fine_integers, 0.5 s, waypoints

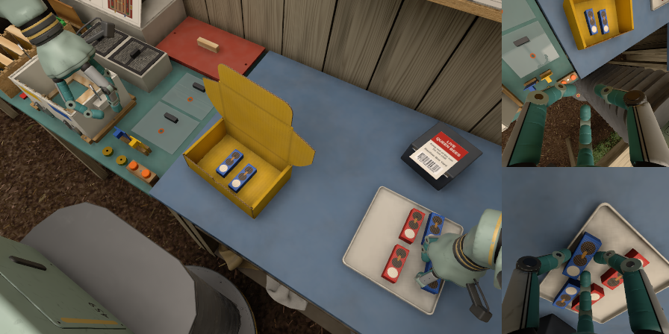R 491 -472 828, 1 -2 -100, -13 99 -2, 37, tips 0 -33 147, 20 12 147, -20 12 146. L 376 240 1041, -4 -42 -91, 8 -90 42, 34, tips 0 25 147, 21 -12 147, -22 -13 147. Base. Camera 208 -245 1524, 37 29 -88, 54 -84 -5
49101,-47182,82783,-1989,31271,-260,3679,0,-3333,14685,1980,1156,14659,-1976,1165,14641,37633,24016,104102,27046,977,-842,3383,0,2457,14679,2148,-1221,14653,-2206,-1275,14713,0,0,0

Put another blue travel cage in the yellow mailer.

48951,-46955,82193,-2072,31336,59,2503,0,-3184,14615,1421,804,14635,-1267,733,14659,37687,24010,104092,27047,976,-839,3435,0,2478,14686,2227,-1253,14688,-2253,-1270,14657,2,-4,1
